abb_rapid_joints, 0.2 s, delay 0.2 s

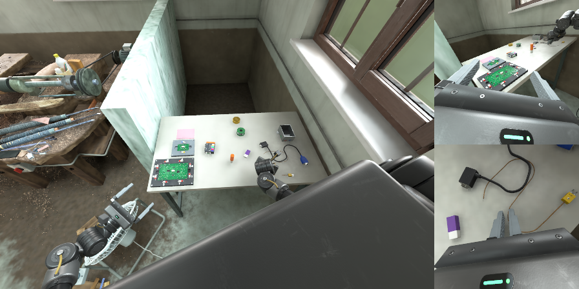R joints -4 21 -19 81 41 -56 -136, 422 -483 25, 33 -55 -77, -85 -52 0, 11. L joints 1 19 0 73 -63 20 153, 461 172 159, 51 -86 -7, -81 -45 -38, 110. Torso joints 945. Base. Camera 117 -30 851, 54 -24 -81, -40 -91 0
T_ROB_R: MoveAbsJ [-3.6,20.6,-19.3,80.5,41.1,-56.2,-135.9], vmax, fine, tool0;
T_ROB_R: g_MoveTo 10.5;
T_ROB_L: MoveAbsJ [1.0,18.7,0.1,73.1,-63.4,19.8,152.7], vmax, fine, tool0;
T_ROB_L: g_MoveTo 110.0;
Set_torso [945.3];
Set_base [0.0,0.0,0.0];

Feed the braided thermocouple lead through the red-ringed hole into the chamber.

T_ROB_R: MoveAbsJ [-3.5,20.0,-18.7,78.7,39.4,-54.7,-134.6], vmax, fine, tool0;
T_ROB_R: g_MoveTo 4.9;
